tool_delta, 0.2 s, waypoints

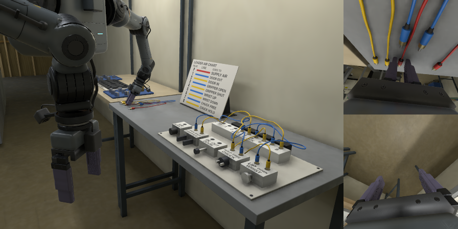R -185 298 477, 0 100 0, 23 0 97, 94. L -274 436 1634, -46 86 -19, 38 0 -93, 22. Base. Camera 456, 0 30 95, 100 -1 0

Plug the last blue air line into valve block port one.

R500500500 L494500490 B500500500
